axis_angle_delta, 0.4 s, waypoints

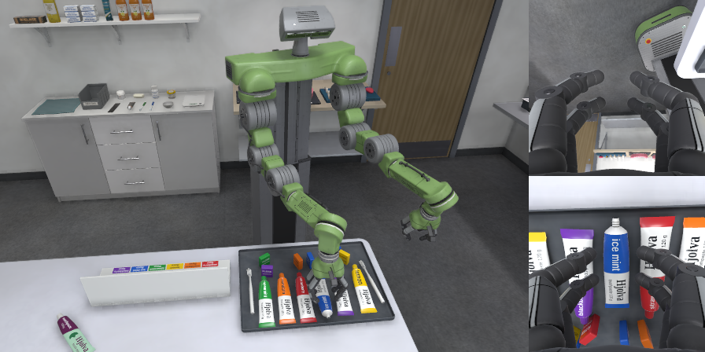R 628 -215 66, 8 -3 -100, -34 -94 0, 45, tips 18 -30 146, 18 31 146, -18 31 147, -18 -31 146. L 563 194 108, -34 17 -92, -46 -89 0, 28, tips 18 22 146, 18 -22 146, -18 -22 146, -18 22 147. Base. Camera 1247 -691 1005, -77 34 -55, 41 91 -1

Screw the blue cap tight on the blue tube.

right position: 0.1 0.2 -4.0; rotation: -0.31 0.68 -0.66 0.7; thumb: 0.0 0.1 0.0; index: 0.0 0.0 0.0; middle: 0.0 -0.1 0.0; ring: 0.0 0.1 0.0
left position: 0.0 0.0 0.0; thumb: 0.0 0.0 0.0; index: 0.0 0.0 0.0; middle: 0.0 0.0 0.0; ring: 0.0 0.0 0.0
base: 0.0 0.0 0.0
